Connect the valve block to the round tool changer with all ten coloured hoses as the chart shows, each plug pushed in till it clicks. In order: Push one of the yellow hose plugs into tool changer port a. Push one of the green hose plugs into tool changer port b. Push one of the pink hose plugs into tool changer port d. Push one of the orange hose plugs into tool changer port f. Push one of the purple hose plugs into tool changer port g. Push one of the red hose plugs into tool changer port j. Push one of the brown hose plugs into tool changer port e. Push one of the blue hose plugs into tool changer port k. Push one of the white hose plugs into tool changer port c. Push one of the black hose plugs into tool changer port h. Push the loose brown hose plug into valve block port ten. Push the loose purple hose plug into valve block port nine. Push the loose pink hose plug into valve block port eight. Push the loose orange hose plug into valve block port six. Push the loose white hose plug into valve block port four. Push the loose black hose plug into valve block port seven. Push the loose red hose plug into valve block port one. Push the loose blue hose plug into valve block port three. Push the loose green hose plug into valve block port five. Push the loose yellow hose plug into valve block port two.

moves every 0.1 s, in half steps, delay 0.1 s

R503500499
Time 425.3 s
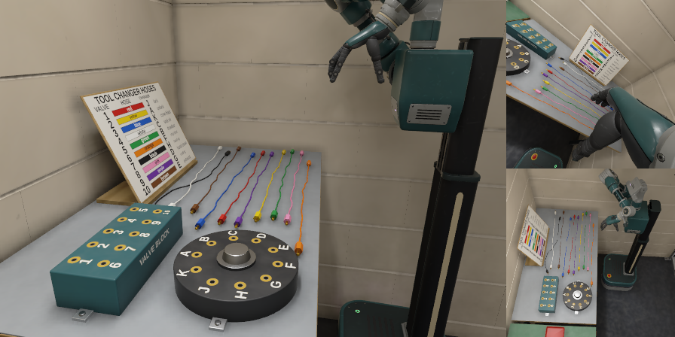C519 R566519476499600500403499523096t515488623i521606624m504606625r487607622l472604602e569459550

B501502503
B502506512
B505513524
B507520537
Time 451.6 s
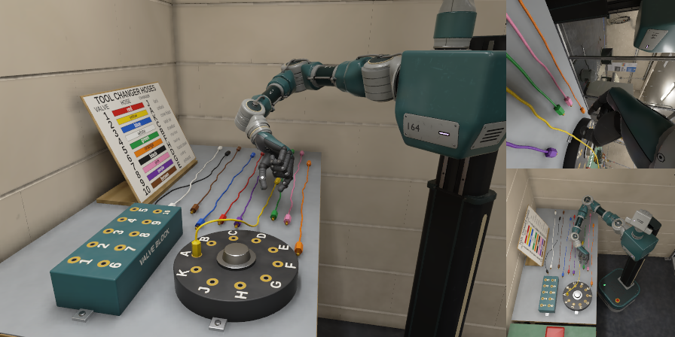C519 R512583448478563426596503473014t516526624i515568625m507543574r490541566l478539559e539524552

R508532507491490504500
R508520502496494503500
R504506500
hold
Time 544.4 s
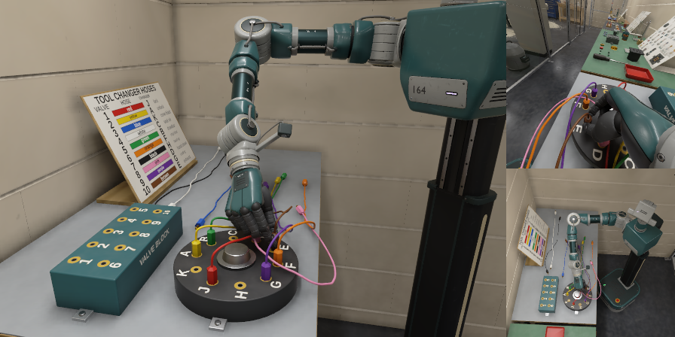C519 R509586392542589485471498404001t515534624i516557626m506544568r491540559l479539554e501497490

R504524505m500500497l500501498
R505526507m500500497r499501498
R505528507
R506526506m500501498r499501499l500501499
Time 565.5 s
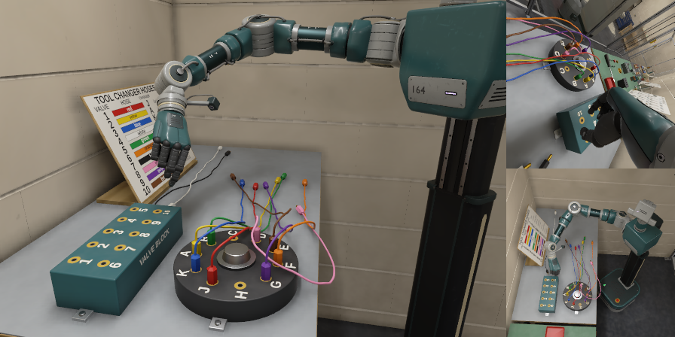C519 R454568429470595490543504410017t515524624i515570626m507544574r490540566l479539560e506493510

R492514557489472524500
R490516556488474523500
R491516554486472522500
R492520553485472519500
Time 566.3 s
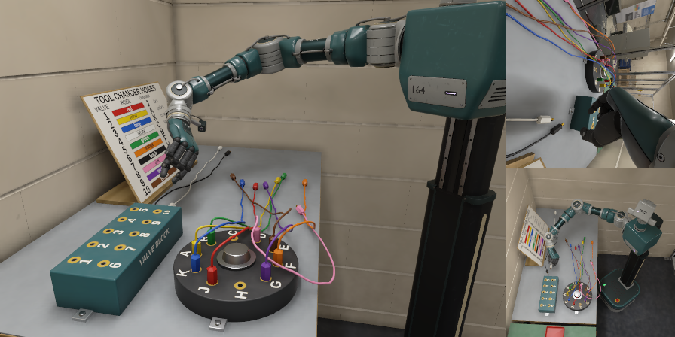C519 R448577452453574453576507436017t515524624i515570626m507544574r490540566l479539560e515508528

R494528533482472517500
R496530528480472516500
R497532523481474515500
R499534515485482510500
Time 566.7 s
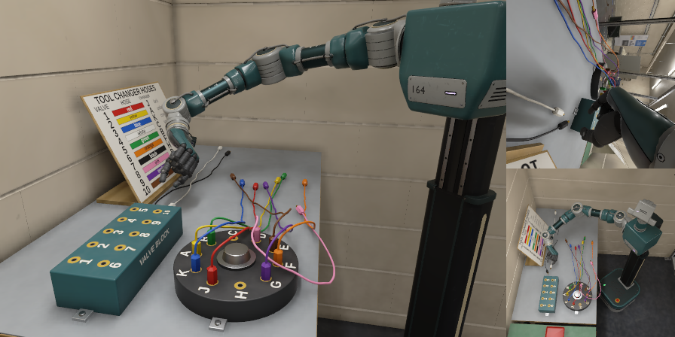C519 R447582457456562435586508450017t515524624i515570626m507544574r490540566l479539560e515514526

R500532509492490507500
R503520504
hold
hold
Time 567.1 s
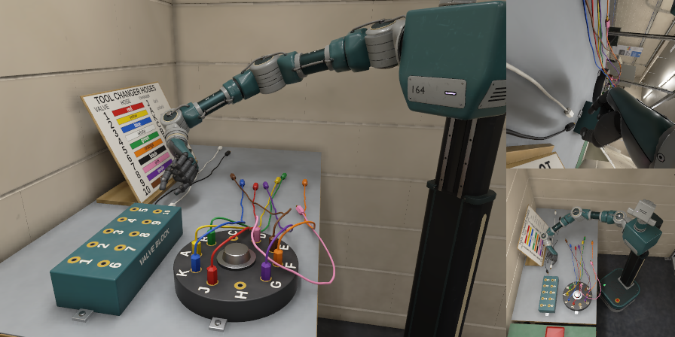C519 R446588459458557429589509455017t515524624i515570626m507544574r490540566l479539560e514520521

hold
hold
R504512497500502500500
R504528497
R505538498500502500500
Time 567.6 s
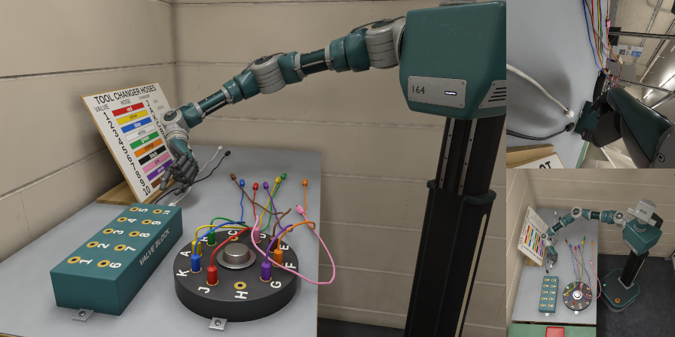C519 R446590459458557429589509454017t515524624i515570626m507544574r490540566l479539560e514522520

R505540498e492522473
R505540498
R503534499
R504520500
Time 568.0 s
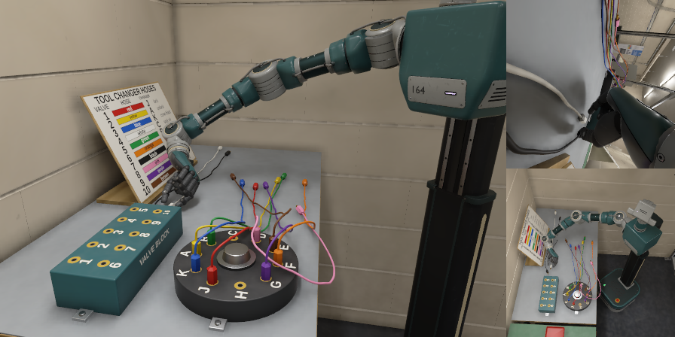C519 R446599459458557430588509454017t515524624i515570626m507544574r490540566l479539560e513526515

R504506500
hold
hold
Rt500503500i501496500
Rt500505500i501494500
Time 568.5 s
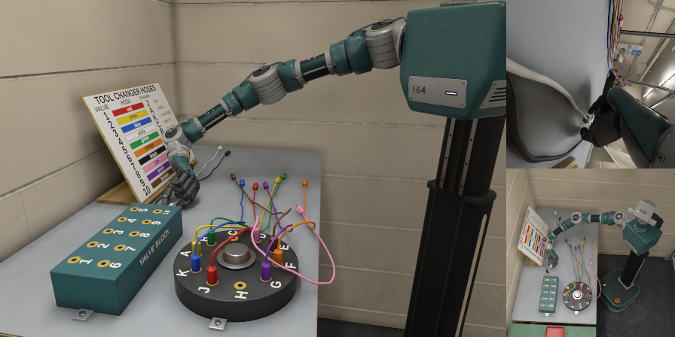C519 R446600459458556429588508454017t515524624i514570626m507544574r490540566l479539560e513527514

Ri501493500
Rt500504500i501492500
Rt500504500i501491499
Rt500504500i502490499
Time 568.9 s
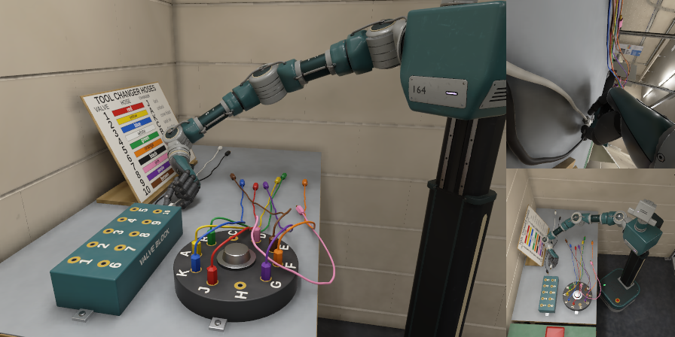C519 R447600459458556429588508454011t515530624i514567627m507544574r490540566l479539560e513527514

Rt500504500i502489499
Rt500504500i502490499
Rt500504499i502490497
Rt501514495i503479493m500500497r500501498l500500498
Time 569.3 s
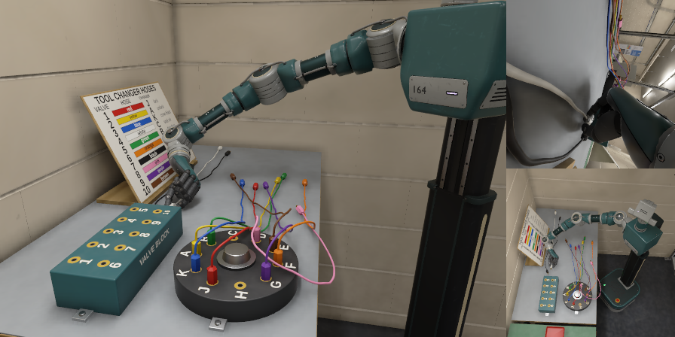C519 R447600458458556429588508454006t515533625i515564627m507544575r490540566l479539560e513527514

Rt503524490i506470487r500500497l500500497
Rt503527488i506468485m500500497r500500497l501500497
Rm500500497r500500497l501501497
Rt502524490m500500497r500500497
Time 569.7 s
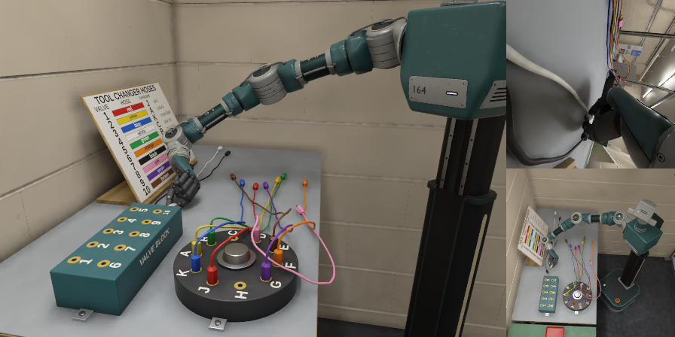C519 R447600458458556429588508454001t516536623i515560626m507544572r490540563l479539557e513527514

R501502503m500500497r500500497l500500498
R503484499505502498500m500500497r500500497l500500498
R505462496509506496500
R511446488514510492500t501521491i504474488m500500497r500501498l500501498
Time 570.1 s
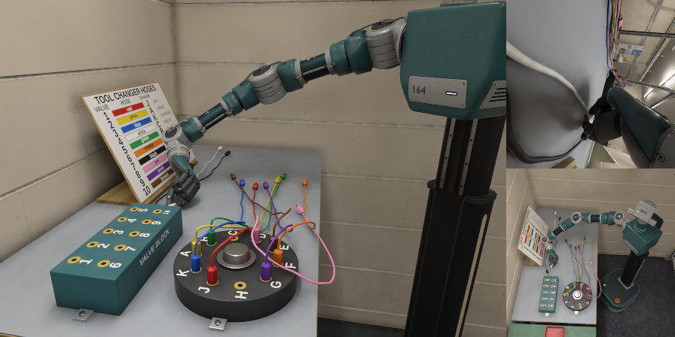C519 R447599458458558430588508454000t516537623i516559626m507544568r490540560l479540554e513526515

R519444481521516486500t500513495i502482493m500500497r500501498l500501498
R522446473525518484500t500510497i501485495m500500497
R524448468526518482500m500500497r499501499l500501499
R526450464525518479500m500501498l500501499
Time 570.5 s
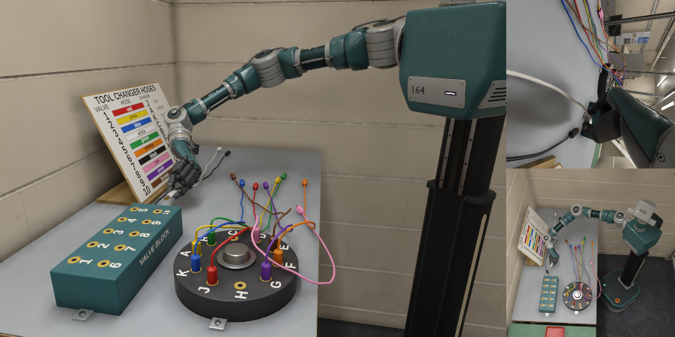C519 R450587454457572446583507444002t516534624i516559626m507544564r490541557l479541552e514511525

R530454462525518479500t501513496i502487496r500501499
R532456458523518478500
R535458453523518478500
R536462451521520477500i502486495r499502499
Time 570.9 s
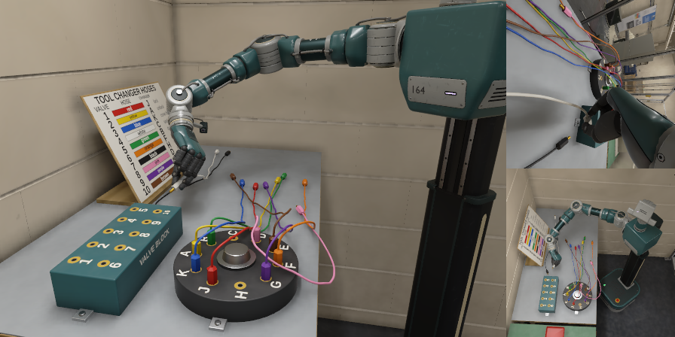C519 R456578447463587466575506434003t516534624i516559626m507545562r490542556l478542551e512503523

R537464449521520477500
R538468448521518475500
R539470446521518475500e479462450
R540474447519518474500e480466448
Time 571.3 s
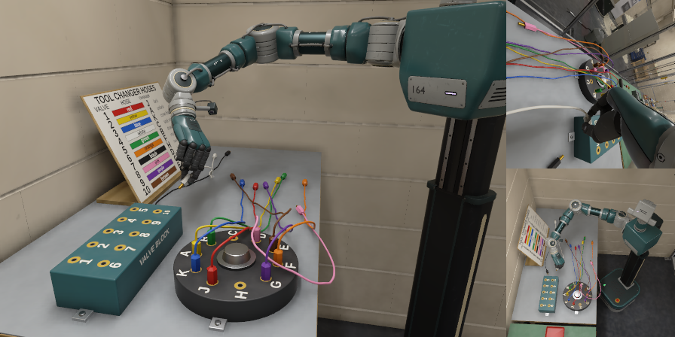C519 R463572438474595482567505426003t516534624i516559626m507545562r490543555l478542551e509497517

R539476446518520476500
R538484448516520475500
R538488448516518475500
R538490448515518472500
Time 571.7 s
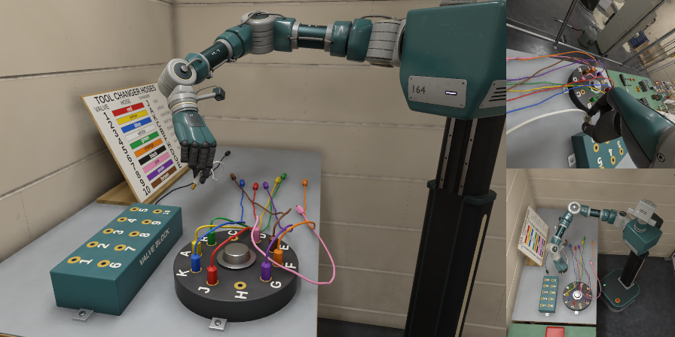C519 R472567425494600500555503417003t516534624i516559626m507545562r490543555l478542551e504491503

R537494449514518474500
R535500453513518473500
R531504455513520473500
R529510459511520472500
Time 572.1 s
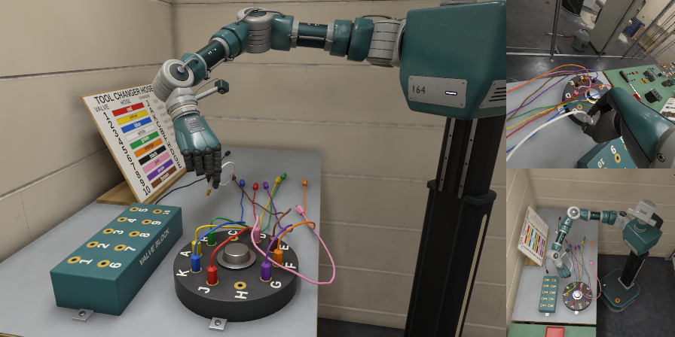C519 R480567415516598510544502410003t516534624i516559626m507545562r490543555l478542551e502491492

R527516462509518471500
R524522468509518471500
R521526470509520471500
R518532476506520472500
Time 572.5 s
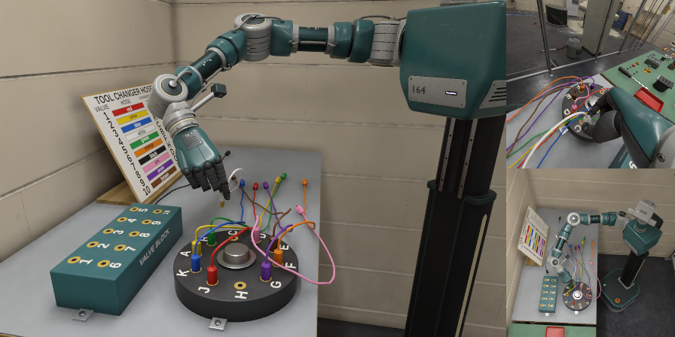C519 R485570408536592513532500405003t516534624i516559626m507545562r490543555l478542551e501496485

R514538483505516473500
R511542488503512481500
R509542491502506492500
R505526496
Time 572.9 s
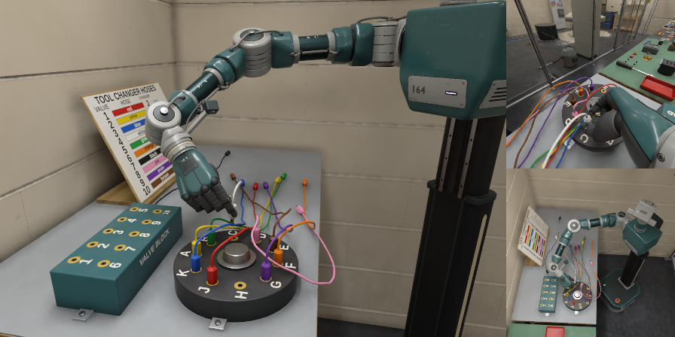C519 R489578404555583511521499402003t516534624i516559626m507545562r490543555l478542551e501505479

R504508497
Ri503485495
hold
hold
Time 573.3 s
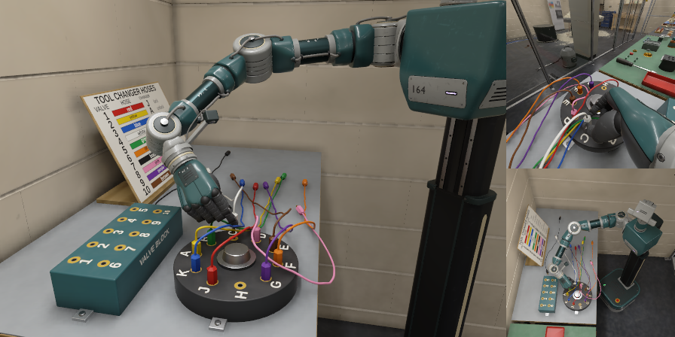C519 R489581403555583511520500402003t516534624i516559626m507545562r490543555l478542551e502508478

hold
hold
hold
R503502499505500496500
R502504501509500491500
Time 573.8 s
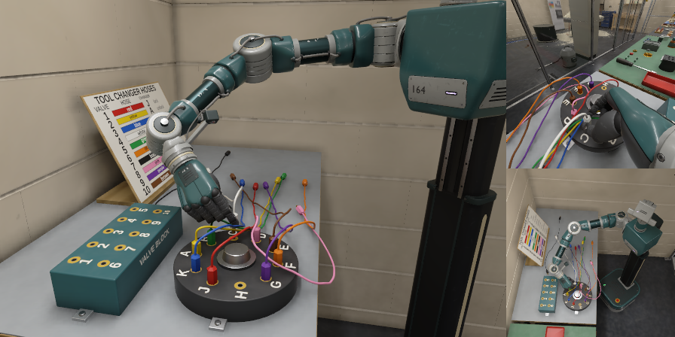C519 R489581403556582511520500402003t516534624i517559626m507545562r490543555l478542551e502508477

R503506499510500490500
R503506499509502491500
R504506500507500495500
R504508502
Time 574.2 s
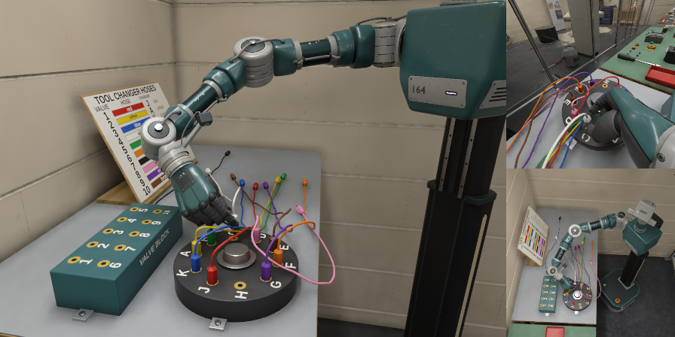C519 R489582403561577516519505402003t516534624i517559626m507545562r489543555l478542551e502510472

R504510502t501516495i502482493
R504512502t501519493i502479491
R504514500t502521492i504476490
R504516500t502524491i505474489
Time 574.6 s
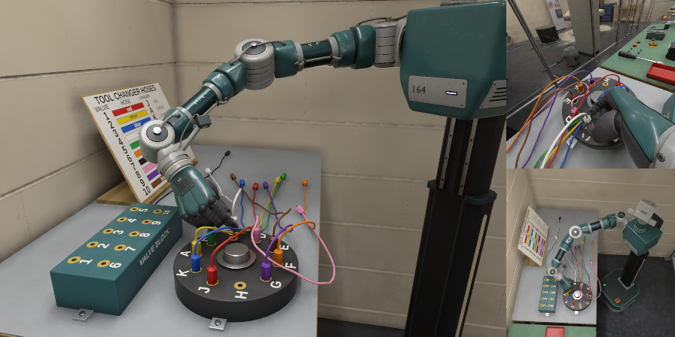C519 R489584403561577517520506402003t516534624i516558626m507545562r489543555l478542551e503512471

R504512502t503527489i506472487
Rt502528488i506471486
R505510503
hold
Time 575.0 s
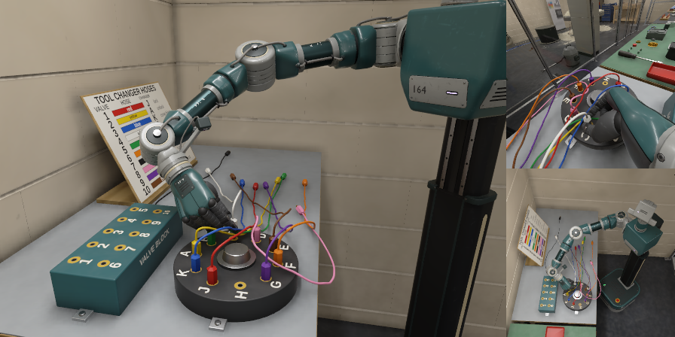C519 R489585403561577517520505402002t516534624i516558626m507545562r489543555l478542551e503512471

hold
R504502502
R503494499
R503488499500500500500
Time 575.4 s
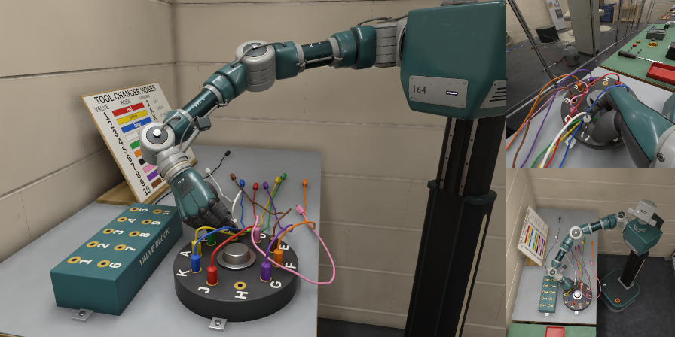C519 R489584403561577517520506402002t516534624i516558626m507545562r489543555l478542551e503512471

R504486500
Rt501521492i504477490
Rt501514496i503485495
hold
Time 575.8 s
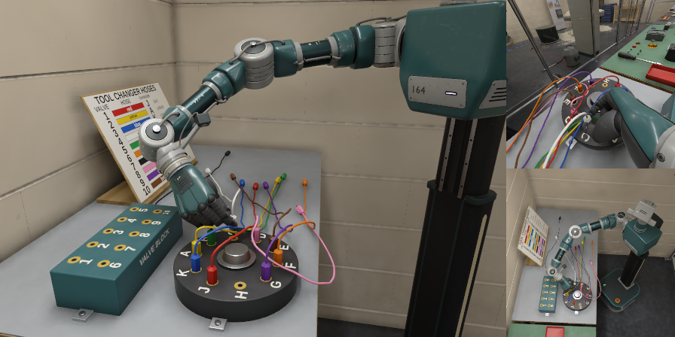C519 R489583403561577517520505402002t516534624i516558626m507545562r489543555l478542551e502511472

hold
Ri501484494
hold
hold
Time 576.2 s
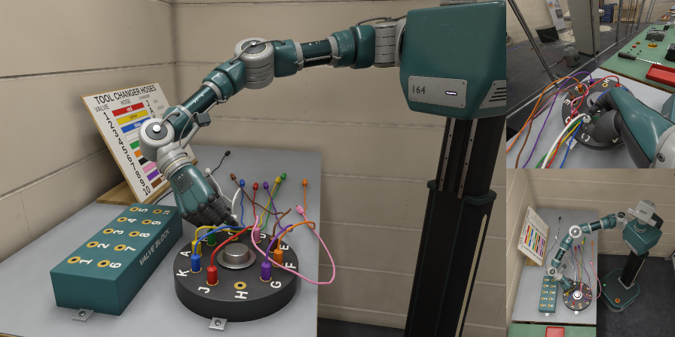C519 R489582403561577517520505402003t516533625i516558626m507545562r489543555l478542551e502511472

hold
R505498498497500496500
R506498497496502495500
R504502497
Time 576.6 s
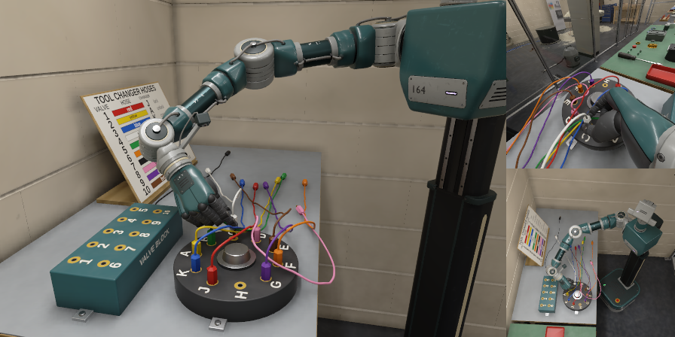C519 R489582403562577516520504402003t516533625i516558626m507545562r489543555l478542551e502511472

R503504499
R504508497
R504510500
R504512500
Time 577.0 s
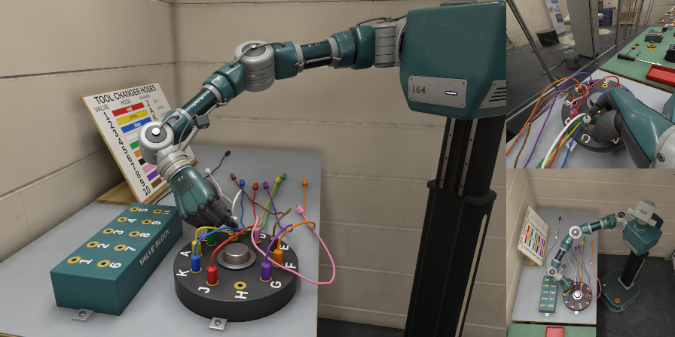C519 R489583402563576515519503402003t516533625i516558626m507545562r489543555l478542551e503513471

R504512500t501517495i503483494
R504510500t501519493i503480492
Rt501522492i504478491
Rt502525491i505475489
